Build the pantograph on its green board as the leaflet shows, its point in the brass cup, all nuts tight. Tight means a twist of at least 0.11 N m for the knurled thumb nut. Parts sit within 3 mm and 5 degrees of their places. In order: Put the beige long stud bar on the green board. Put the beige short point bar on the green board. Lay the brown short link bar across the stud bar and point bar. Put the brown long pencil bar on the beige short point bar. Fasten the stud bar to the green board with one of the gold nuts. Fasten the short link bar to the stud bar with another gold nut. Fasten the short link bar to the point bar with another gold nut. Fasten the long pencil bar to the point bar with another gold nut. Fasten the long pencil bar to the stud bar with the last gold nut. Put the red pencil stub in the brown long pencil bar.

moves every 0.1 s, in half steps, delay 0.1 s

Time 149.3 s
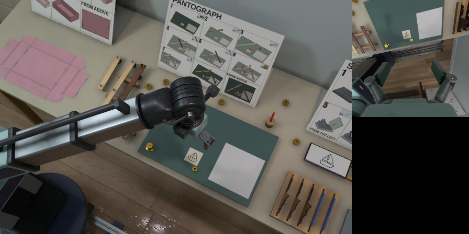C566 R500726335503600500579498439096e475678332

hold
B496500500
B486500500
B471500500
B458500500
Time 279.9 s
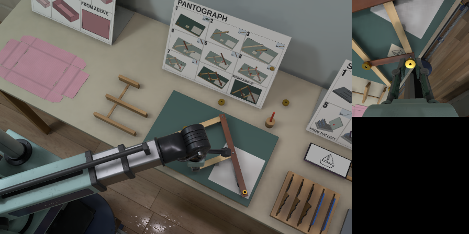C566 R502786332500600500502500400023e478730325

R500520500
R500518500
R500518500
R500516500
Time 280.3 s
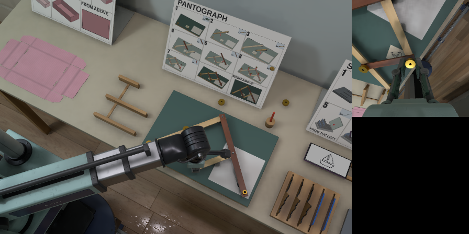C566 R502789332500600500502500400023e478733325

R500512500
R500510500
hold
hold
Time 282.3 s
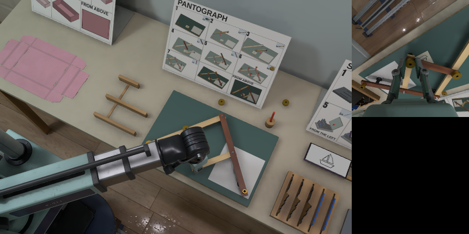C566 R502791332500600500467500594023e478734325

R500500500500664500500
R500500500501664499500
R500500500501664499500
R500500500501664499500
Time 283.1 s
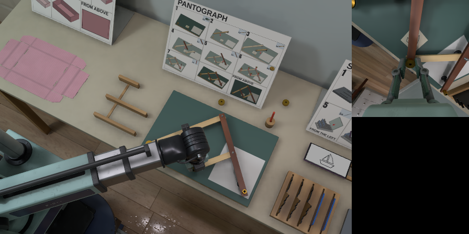C566 R502791332500600500599500511023e478734325

R500500500500662500500
R500500500500664500500
R500500500499656499500
R500500500499614499500
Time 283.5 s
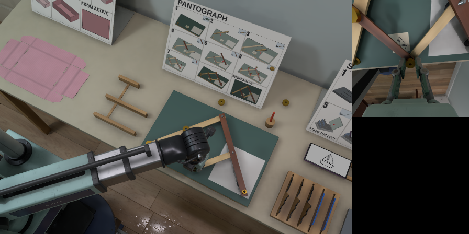C566 R502791332500600500571500430023e478734325

R500500500499566499500
hold
hold
hold
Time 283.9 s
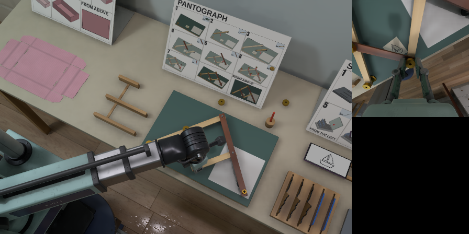C566 R502791332500600500549500413023e478734325

hold
R500500500500450500515
R500500500500400500510
R500500500500362500500
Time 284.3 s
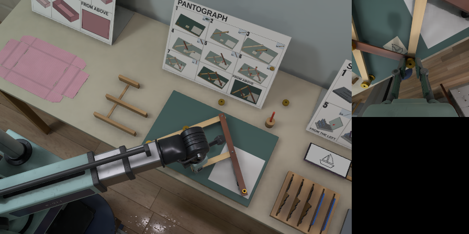C566 R502791332500600500566500425029e478734325

R500500500500346500500
R500500500501340501500
R500500500501338501500
R500500500500336500500
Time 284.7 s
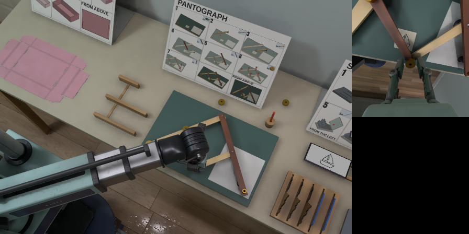C566 R502791332500600500600500500033e478734325

R500500500500336500500
R500500500500336500500
R500500500500336500500
R500500500500336500500
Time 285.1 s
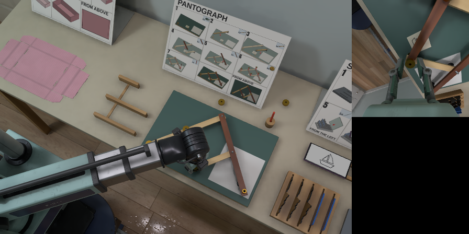C566 R502791332500600500562500578033e478734325

R500500500500336500500
R500500500500336500500
R500500500500336500500
R500500500500336500500
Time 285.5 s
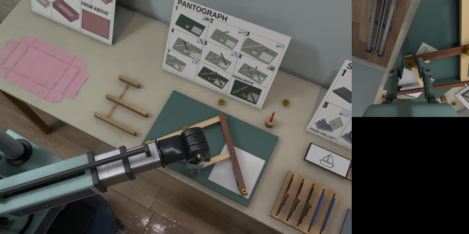C566 R502791332500600500477500597033e478734325

R500500500500336500500
R500500500500336500500
R500500500500336500500
R500500500500336500500
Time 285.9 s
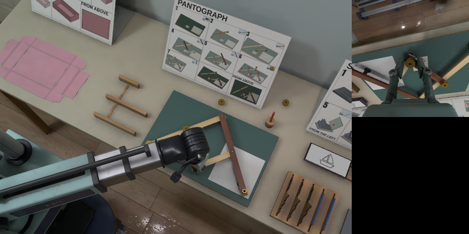C566 R502791332500600500410500543033e478734325

R500500500500336500500
R500500500500336500500
R500500500500336500500
R500500500500336500500
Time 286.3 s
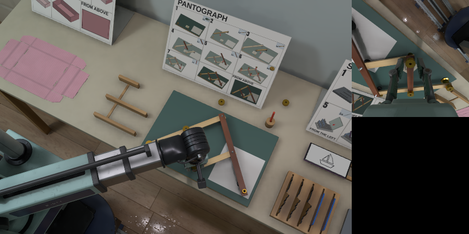C566 R502791332500600500410500456033e478734325

R500500500500346500467
R500500500500386500500
hold
hold
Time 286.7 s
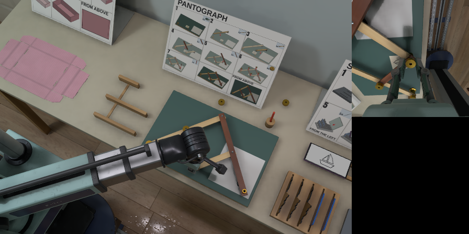C566 R502791332500600500458500409023e478734325

R500502500501498499500
R500502500501546499500
R500502500500598500500
R500502500500636500500
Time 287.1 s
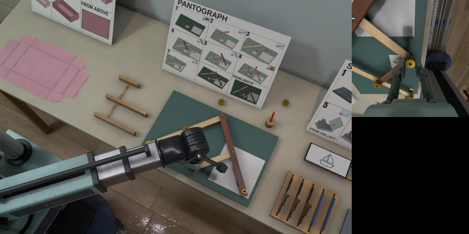C566 R502791332500600500443500418022e478734325

R500500500500654500500
R500500500500660500500
R500500500500662500500
R500500500500664500500
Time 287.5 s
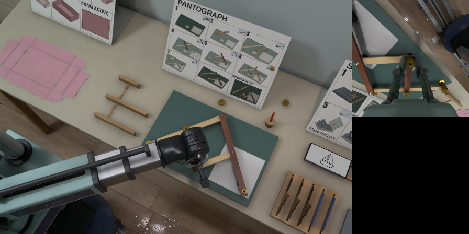C566 R502791332500600500401500488022e478734325

R500500500500664500500
R500500500500664500500
R500500500500664500500
R500500500500664500500
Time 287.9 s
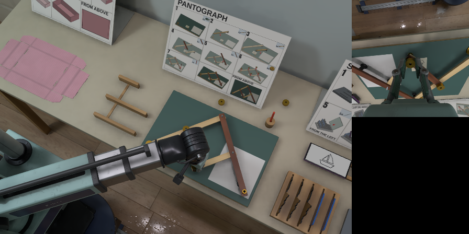C566 R502791332500600500429500570022e478734325

R500500500500664500500
R500500500500664500500
R500500500500664500500
R500500500500664500500
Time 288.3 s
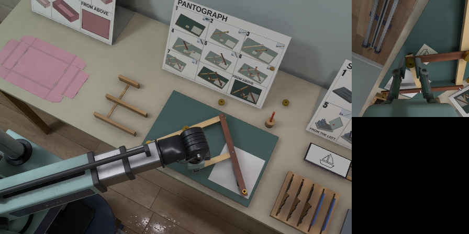C566 R502791332500600500511500599022e478734325

R500500500500664500500
R500500500500664500500
R500500500500664500500
R500500500500664500500
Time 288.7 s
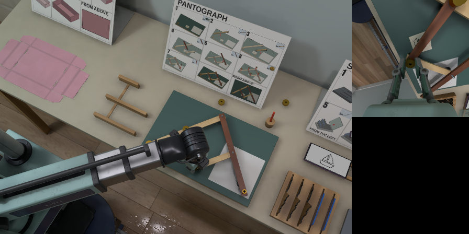C566 R502791332500600500585500553022e478734325

R500500500500664500500
R500500500501664499500
R500500500501656499500
R500500500501614499500
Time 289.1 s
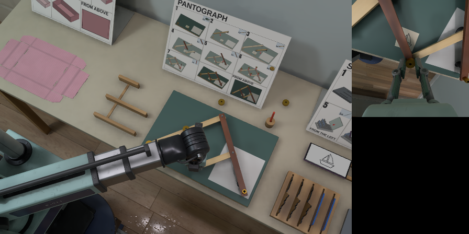C566 R502791332500600500595500468022e478735325

R500500500500566500500
hold
hold
hold
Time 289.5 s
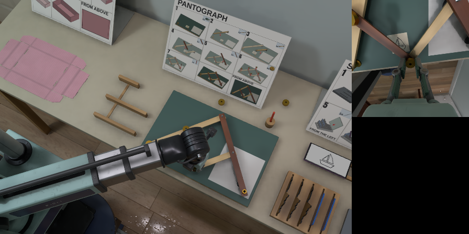C566 R502791332500600500582500442022e478735325

hold
R500500500500450500514
R500500500500400500511
R500500500500360500500
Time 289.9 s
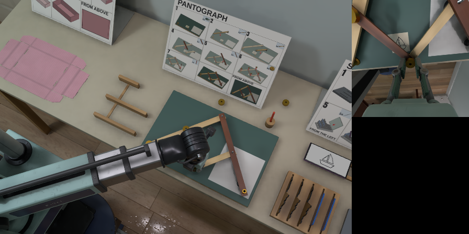C566 R502791332500600500592500460022e478735325

R500500500500344500500
R500500500500340500500
R500500500500338500500
R500500500500336500500
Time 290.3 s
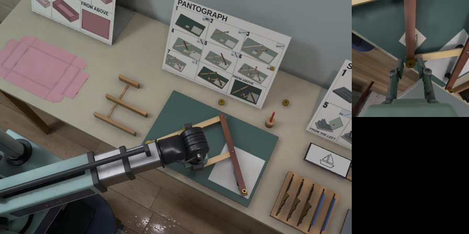C566 R502791332500600500590500544033e478735325

R500500500500336500500
R500500500500336500500
R500500500499336501500
R500500500499336501500
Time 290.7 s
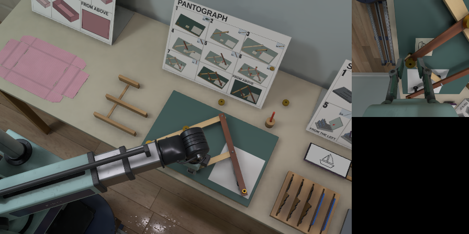C566 R502791332500600500522500598033e478735325

R500500500500336500500
R500500500500336500500
R500500500500336500500
R500500500500336500500
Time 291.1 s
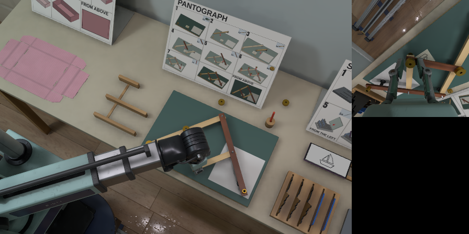C566 R502791332500600500437500578033e478735325

R500500500500336500500
R500500500500338500500
R500500500500338500500
R500500500500336500500
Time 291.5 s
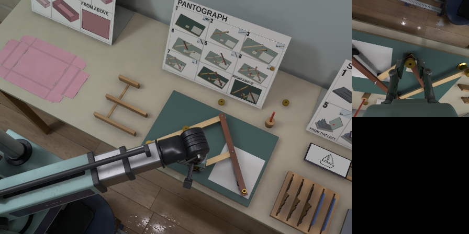C566 R502791332500600500401500511033e478735325

R500500500500336500500
R500500500500336500500
R500500500500344500467
R500500500500386500500
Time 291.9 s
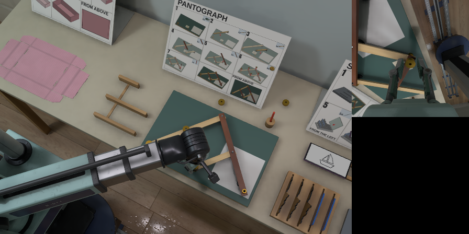C566 R502791332500600500430500429033e478735325

R500502500500442500500
R500502500500522500500
R500502500500588500500
R500502500500632500500
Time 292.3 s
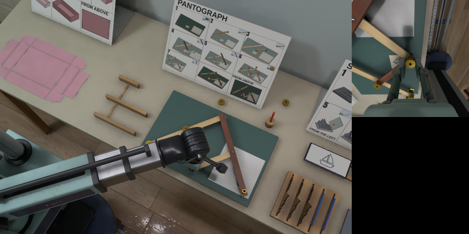C566 R502791332500600500443500418022e478735325

R500502500500654500500
R500502500500660500500
R500502500500662500500
R500502500500664500500
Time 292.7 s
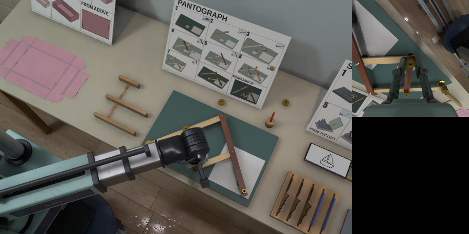C566 R502791332500600500401500488022e478735325

R500502500500664500500
R500502500500664500500
R500502500500664500500
R500502500500664500500
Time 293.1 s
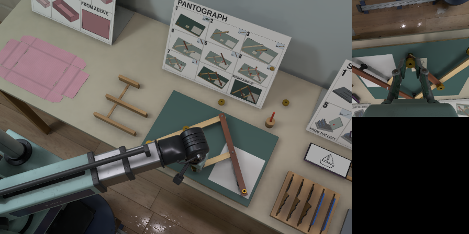C566 R502791332500600500421500562022e478735325

R500502500500664500500
R500502500501664501500
R500502500501664501500
R500502500501664501500
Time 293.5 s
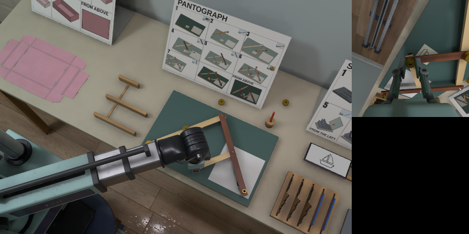C566 R502792332500600500511500599022e478735325

R500500500500664500500
R500500500500664500500
R500500500500664500500
R500500500500664500500
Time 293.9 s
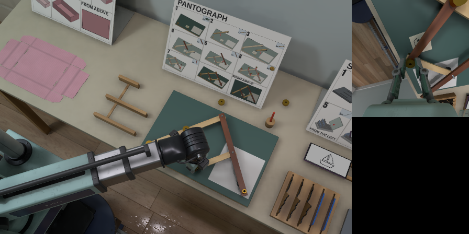C566 R502792332500600500584500554022e478735325

R500500500500664500500
R500500500500664500500
R500500500500664500500
R500500500500664500500
